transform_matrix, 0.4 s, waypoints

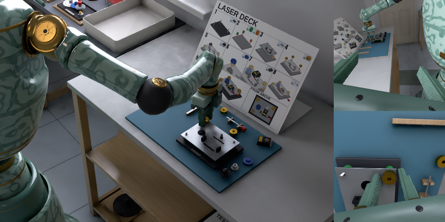R 287 -613 56, 0 0 -100, 96 -26 0, 33. L 391 43 256, -40 -89 -22, -80 45 -39, 110. Base. Camera -965 -903 1195, 72 24 -65, 32 -95 0
right matrix: 0.264 0.965 0.000 0.287 0.965 -0.264 -0.003 -0.613 -0.003 0.001 -1.000 0.056; gripper: 0.033
left matrix: -0.446 -0.803 -0.396 0.391 -0.019 0.451 -0.892 0.043 0.895 -0.390 -0.217 0.256; gripper: 0.110
base: 0.000 0.000 0.000

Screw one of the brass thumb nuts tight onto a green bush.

right matrix: -0.623 0.782 0.002 0.287 0.782 0.623 -0.001 -0.613 -0.002 0.001 -1.000 0.056
left matrix: -0.446 -0.803 -0.396 0.392 -0.019 0.451 -0.892 0.042 0.895 -0.390 -0.217 0.256
